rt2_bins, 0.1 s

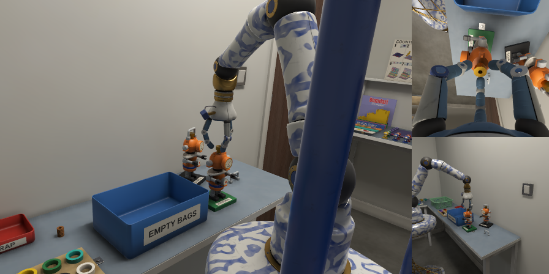R 521 -62 1004, 0 0 -100, 99 -11 0, 35, tips 0 -26 147, 22 13 146, -21 13 146. Base. Camera -282 422 1305, 85 -45 -28, -46 -89 6

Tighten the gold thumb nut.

0 128 128 128 128 128 169 192 128 128 128 128 128 128 128 128 128 128 128 128
